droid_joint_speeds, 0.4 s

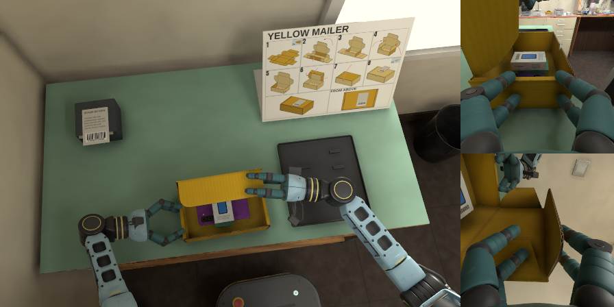R joints 5 12 -26 92 101 -49 -97, 448 62 197, 25 97 0, -16 4 99, 45, tips 19 -30 132, 19 31 131, -19 30 131, -19 -21 129. L joints 15 29 0 48 97 -102 -28, 410 266 65, 0 -96 -28, -100 1 -2, 51, tips 20 31 131, 19 -37 131, -19 -33 130, -19 37 131. Torso joints 794. Base. Camera 237 163 1104, 31 -7 -95, -17 -99 1

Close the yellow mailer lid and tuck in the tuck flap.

[-0.01, -0.03, 0.02, -0.09, 0.03, -0.04, -0.21, 0.75, 0.000, 0.000, 0.000, 0.000, -0.002, 0.001, 0.000, -0.003, 0.001, 0.000, -0.017, 0.004, 0.00, 0.00, 0.00, 0.00, 0.00, 0.00, 0.00, 0.47, 0.000, 0.000, 0.000, 0.000, 0.000, 0.000, 0.000, 0.000, 0.000, 0.000, 0.000, 0.000, 0.000, 0.000, 0.000, 0.000]
